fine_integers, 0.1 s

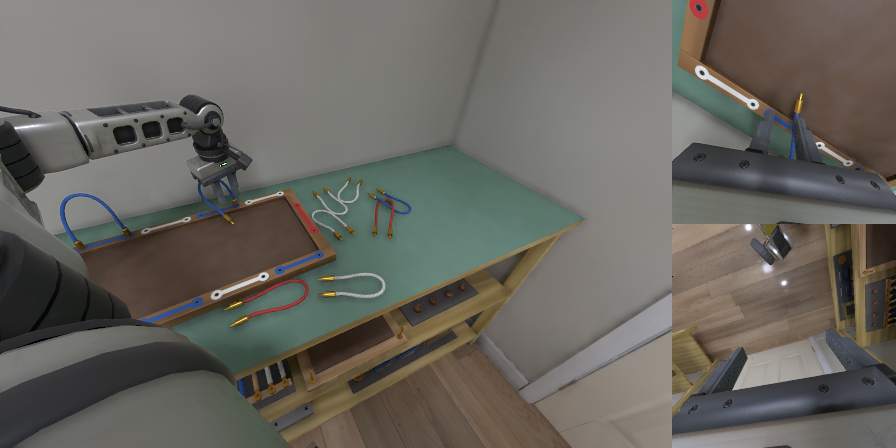R 300 -290 1054, 0 0 -100, 56 83 0, 110. L 381 580 932, 6 13 -99, -100 7 -5, 28. Base. Head 35 41. Camera 108 49 1301, 61 44 -66, 58 -81 0
30041,-29023,105415,-9288,-30008,0,11000,38120,58002,93182,-20501,21991,784,2812,0,0,0,6191,7219

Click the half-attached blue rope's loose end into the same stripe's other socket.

30040,-29019,105415,-9288,-30008,3,11000,37711,58515,93148,-21603,22671,-820,2812,-1,-1,-1,6187,7219
